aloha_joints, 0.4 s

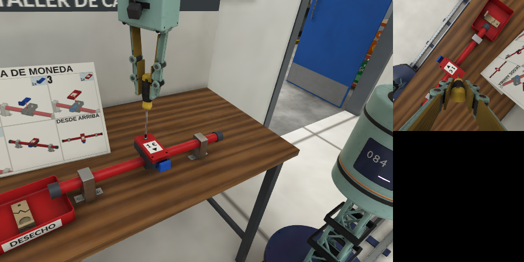R joints 36 40 101 -1 38 115, 661 -463 1103, 0 -1 -100, 50 -87 1, 32. Torso joints 286. Base. Camera 980 128 1420, -55 -63 -55, -80 59 12
[0.630, 0.701, 1.769, -0.011, 0.667, 2.001, 0.18, 0.286, 0.000, 0.000, 0.000]

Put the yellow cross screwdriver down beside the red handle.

[0.612, 0.675, 1.778, -0.094, 0.768, 1.912, 0.00, 0.286, 0.000, 0.000, 0.000]
